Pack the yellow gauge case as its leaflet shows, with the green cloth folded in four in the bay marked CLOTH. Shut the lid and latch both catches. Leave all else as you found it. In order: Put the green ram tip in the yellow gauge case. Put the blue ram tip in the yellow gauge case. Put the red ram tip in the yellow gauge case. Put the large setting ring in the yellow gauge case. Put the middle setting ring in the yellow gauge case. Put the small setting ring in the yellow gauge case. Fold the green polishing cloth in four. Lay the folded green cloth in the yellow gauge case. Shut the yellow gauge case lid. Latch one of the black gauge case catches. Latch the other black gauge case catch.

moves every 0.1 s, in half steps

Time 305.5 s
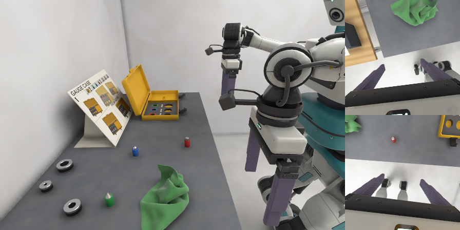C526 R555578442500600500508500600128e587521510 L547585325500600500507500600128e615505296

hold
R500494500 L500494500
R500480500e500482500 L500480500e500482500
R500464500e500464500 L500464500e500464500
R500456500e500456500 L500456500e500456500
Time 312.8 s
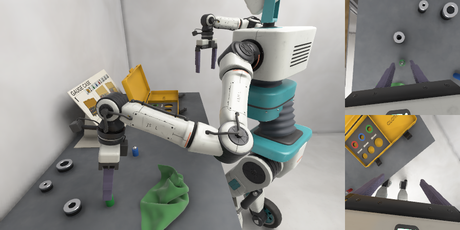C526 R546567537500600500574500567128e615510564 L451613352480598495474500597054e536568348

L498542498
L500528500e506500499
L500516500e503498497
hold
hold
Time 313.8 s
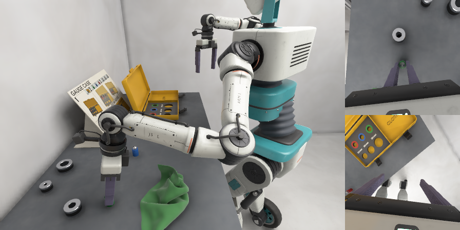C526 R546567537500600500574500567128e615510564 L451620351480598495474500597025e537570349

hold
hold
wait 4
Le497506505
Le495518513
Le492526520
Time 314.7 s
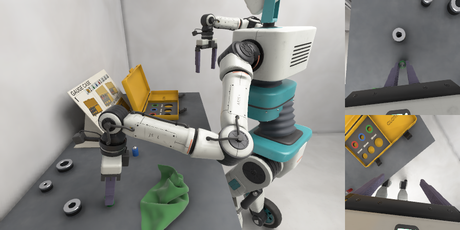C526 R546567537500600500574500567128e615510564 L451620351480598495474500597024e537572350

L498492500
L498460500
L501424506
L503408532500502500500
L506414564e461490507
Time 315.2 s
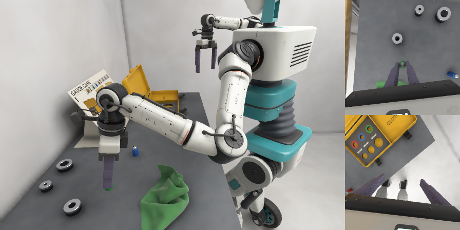C526 R546567537500600500574500567128e615510564 L451604356479598495474500597024e533570350

L508448599500504498500
L511482623500506498500
L513498632500506500500
L512500637502506500500
L512500637504506499500
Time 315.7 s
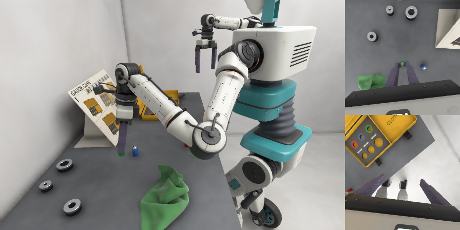C526 R546567537500600500574500567128e615510564 L453600386480598494478501598024e522571355

L512500637504506499500e439480522
L512500637502506500500
L512498635502506500500
L512498618504506501500
L510500598504506501500
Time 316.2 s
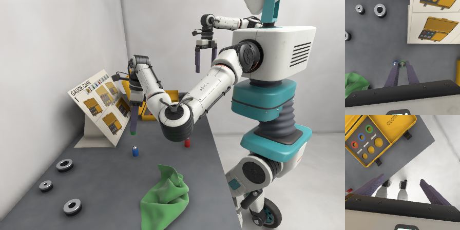C526 R546567537500600500574500567128e615510564 L457600424479598495484501599024e503561362

L510500590
L507500576504502499500
L506500562504502499500
L505500558
L505500558502502500500
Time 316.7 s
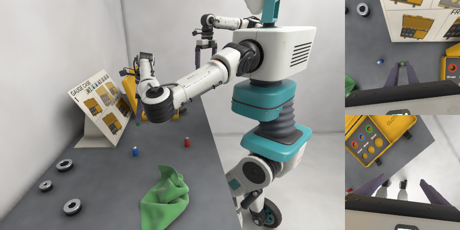C526 R546567537500600500574500567128e615510564 L458600442479598497486500599024e490552372

L504500565500504500500
L508500592500506500500
L511498623502506500500
L512498635500506502500e477526634
L514498634500506502500e481502625
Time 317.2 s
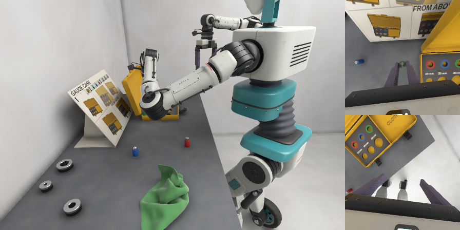C526 R546567537500600500574500567128e615509564 L461600472480598497491501600024e484564402

L511498633502504502500e492496621
L511500633504504501500e504496620
L512500635504506501500e513490620
L514500634502506502500e515472613
L514500634502506500500e516450607
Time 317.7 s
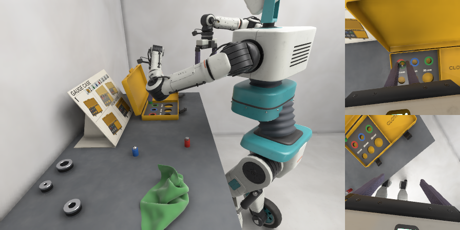C526 R546567537500600500574500567128e615510564 L464600509479598498496501600024e485560437

L511500633504506501500e528450606
L510506627504506501500
L510516617504506501500
L506540574
L501558533
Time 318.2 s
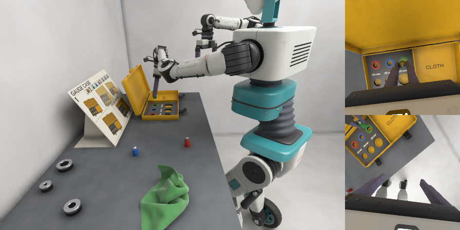C526 R546567537500600500574500567128e615510564 L467605536479598499500501600024e496550464

L497554507502500500500
L498536500
L500520500
L500512500
L500506498
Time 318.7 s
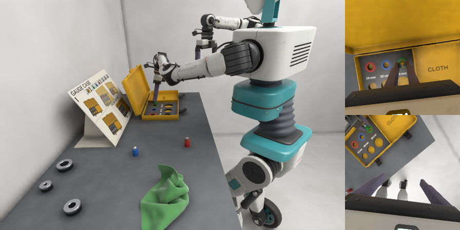C526 R546567537500600500574500567128e615510564 L466613537479598500500500600024e498553464

hold
hold
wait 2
L498512502
L498524502
L500526500
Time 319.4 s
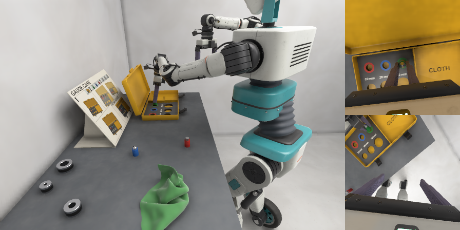C526 R546567537500600500574500567128e615510564 L466615537479598500500500600024e499554464

L500520500
L500514500
L500508502
hold
hold
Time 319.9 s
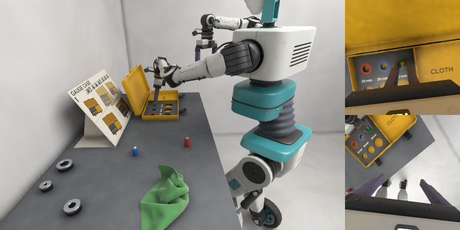C526 R546567537500600500574500567128e615510564 L466619537479598500500500600024e499556465

hold
L500500498500500500512
hold
hold
hold
hold
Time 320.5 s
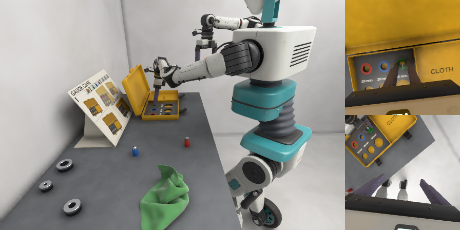C526 R546567537500600500574500567128e615510564 L466619537479598500500500600036e499556464

hold
L500478500
L500440498
L498422474500500498517
L497432431499500496500e446498434
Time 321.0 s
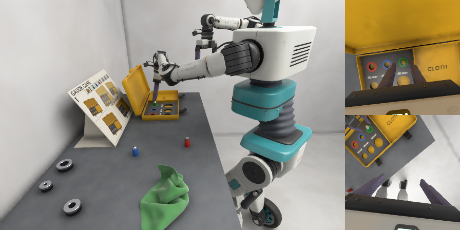C526 R546567537500600500574500567128e615510564 L466608535479598500500500600053e496553462

L495458395499500494500
L494484372498500492500
L493498366498500492500e444508369
L492502364498498492500e449484362
L494502364498498492500e461472361
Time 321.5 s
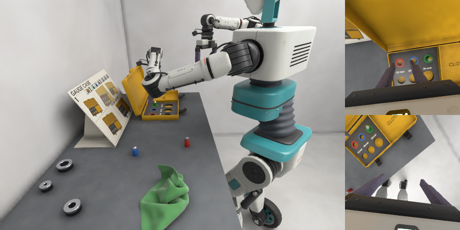C526 R546567537500600500574500567128e615510564 L464602502484599501500499600053e480555429

L496504364498500490500e477472362
L496504364498500490500
L496502364498500490500
L496502364498500490500
L494502364498500490500
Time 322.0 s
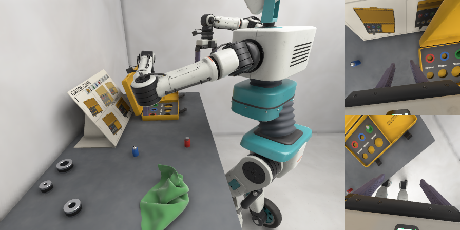C526 R546567537500600500574500567128e615510564 L463603465490600501500499600053e480548391

L494502364498500492500
L495502366498500492500
L493500368498498492500
L493498368498498492500
L495506378498500492500
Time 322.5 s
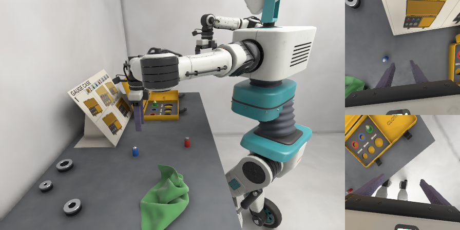C526 R546567537500600500574500567128e615510564 L462603428497600500500500600053e496524361

L496518398499500494500
L496524429499500496500
L498524466
L500518492
L500508500
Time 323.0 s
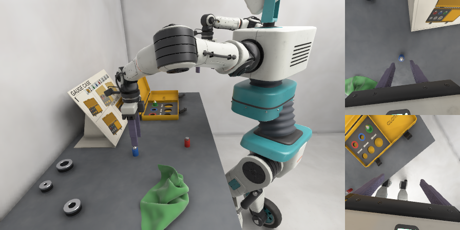C526 R546567537500600500574500567128e615510564 L461608412500600500500500600053e503514356

hold
hold
hold
hold
L489500498
L479500497
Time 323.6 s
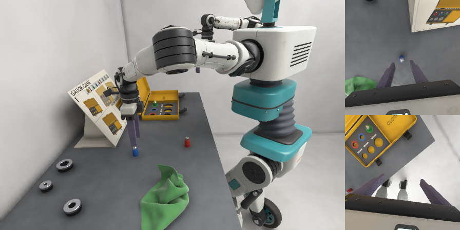C526 R546567537500600500574500567128e615510564 L459608412500600500500500600053e503515356

L485500497
L496500499
hold
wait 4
L500522500
L500546500
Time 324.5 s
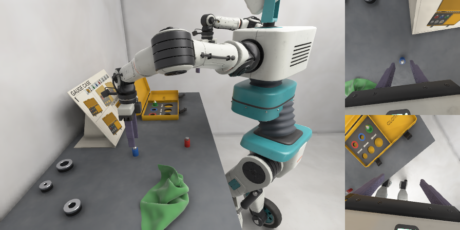C526 R546567537500600500574500567128e615510564 L458609412500600500500500600053e502516357

L500552498
L500544500
L498530500
L500516500
L500506500
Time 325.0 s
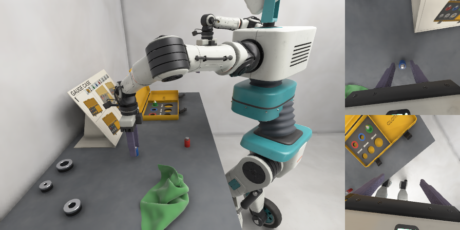C526 R546567537500600500574500567128e615510564 L458620412500600500500500600053e499519358

L500502500
hold
L500500500500498500460
L500500500500498500460
L500500500500500500460
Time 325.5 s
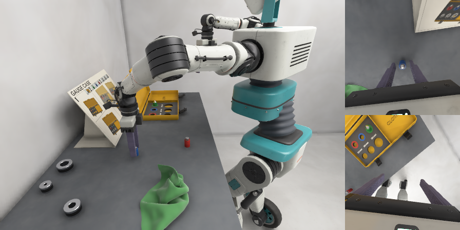C526 R546567537500600500574500567128e615510564 L458621412500600500499500600039e499519358

L500500500500500500460
L500500500500500500472
hold
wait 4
L500460500
L501422506
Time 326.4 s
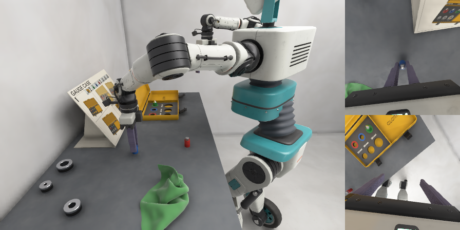C526 R546567537500600500574500567128e615510564 L458615412500600500499500600024e500518358

L503406530
L505416560
L507450595
L508484619
L510500629
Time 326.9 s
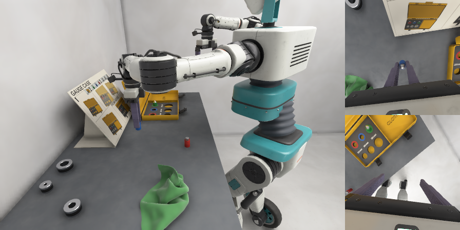C526 R546567537500600500574500567128e615510564 L460601435500600499499501600024e492528364

L511500631e439596602
L511498631
L511498631
L511502631
L511500631
